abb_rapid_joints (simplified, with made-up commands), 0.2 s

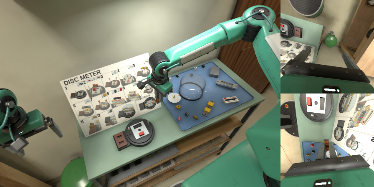R joints 107 23 -107 106 -77 76 -23, 523 -38 132, 0 -1 -100, 98 21 -1, 13. L joints 117 76 -96 110 -76 107 -144, 479 443 271, -1 -1 -100, 0 100 -1, 110. Torso joints 599. Base. Camera 109 242 763, 59 -26 -76, -48 -87 -7
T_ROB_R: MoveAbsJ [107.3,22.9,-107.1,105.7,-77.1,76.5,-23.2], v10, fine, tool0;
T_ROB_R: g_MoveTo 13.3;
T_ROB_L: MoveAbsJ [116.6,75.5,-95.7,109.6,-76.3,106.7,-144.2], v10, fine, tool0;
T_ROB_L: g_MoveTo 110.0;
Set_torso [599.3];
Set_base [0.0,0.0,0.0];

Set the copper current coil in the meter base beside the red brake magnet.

T_ROB_R: MoveAbsJ [107.2,15.5,-106.3,102.6,-76.3,75.6,-12.5], v300, fine, tool0;
T_ROB_R: g_MoveTo 0.0;
T_ROB_L: MoveAbsJ [116.6,75.6,-95.7,109.6,-76.3,106.6,-144.2], v10, fine, tool0;
